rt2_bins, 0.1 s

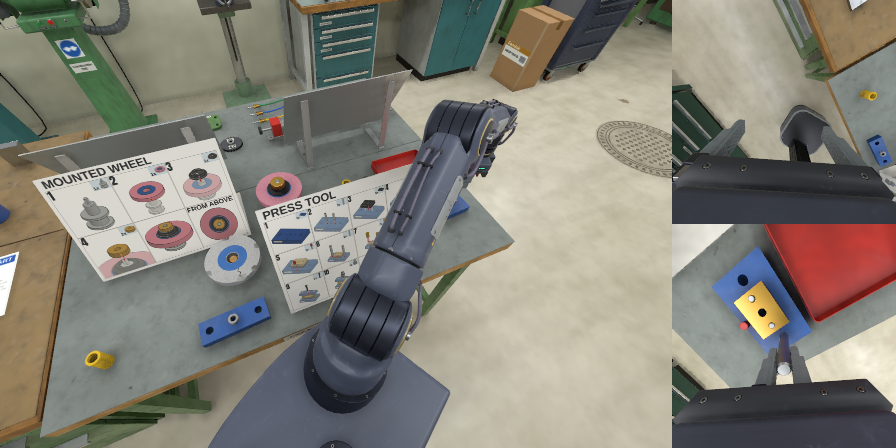R 83 -787 104, 0 0 -100, 56 -83 0, 18. L 359 478 327, 0 0 -100, 42 -91 0, 110. Base. Head -52 55. Camera 16 -58 739, 36 -45 -82, -78 -62 0

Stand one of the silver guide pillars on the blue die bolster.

0 128 128 125 128 128 128 255 128 128 128 128 128 128 0 128 128 128 128 128
